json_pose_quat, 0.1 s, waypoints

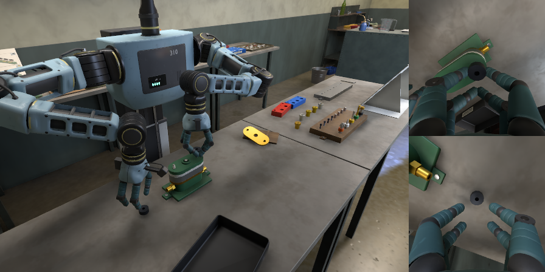R 315 -279 61, -10 -7 -99, 56 -83 0, 39, tips 18 -28 131, 19 27 131, -19 26 131, -19 -27 131. L 339 -60 124, 9 -7 -99, 58 81 0, 21, tips 19 18 130, 19 -19 132, -19 -4 126, -19 6 126. Base. Camera 834 -503 554, -63 60 -49, 70 72 -2
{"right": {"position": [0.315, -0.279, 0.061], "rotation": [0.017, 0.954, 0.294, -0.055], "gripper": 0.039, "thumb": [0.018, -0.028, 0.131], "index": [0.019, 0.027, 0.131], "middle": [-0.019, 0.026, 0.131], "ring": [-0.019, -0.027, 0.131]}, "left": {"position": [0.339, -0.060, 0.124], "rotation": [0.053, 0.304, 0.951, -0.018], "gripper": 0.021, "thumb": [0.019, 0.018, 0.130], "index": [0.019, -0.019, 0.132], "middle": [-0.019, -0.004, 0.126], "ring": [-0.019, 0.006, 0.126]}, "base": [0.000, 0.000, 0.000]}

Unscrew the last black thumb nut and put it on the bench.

{"right": {"position": [0.314, -0.280, 0.062], "rotation": [0.015, 0.952, 0.301, -0.052], "thumb": [0.018, -0.027, 0.131], "index": [0.019, 0.028, 0.131], "middle": [-0.019, 0.027, 0.131]}, "left": {"position": [0.342, -0.057, 0.125], "rotation": [0.054, 0.199, 0.978, -0.011], "gripper": 0.007, "thumb": [0.019, -0.005, 0.120], "index": [0.019, 0.018, 0.111], "middle": [-0.019, 0.016, 0.114], "ring": [-0.019, -0.013, 0.115]}}
